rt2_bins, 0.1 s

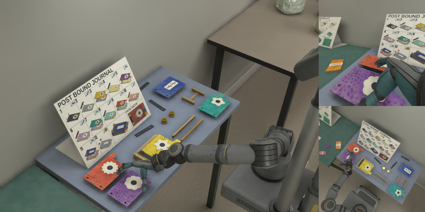R 432 431 41, 6 66 -75, 100 0 8, 81, tips 13 -22 96, 17 101 97, 4 102 98. Base. Camera -220 1197 1264, 44 -63 -64, -80 -60 4

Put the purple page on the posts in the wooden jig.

0 128 128 125 128 128 128 0 128 128 128 128 128 128 128 128 128 128 128 128
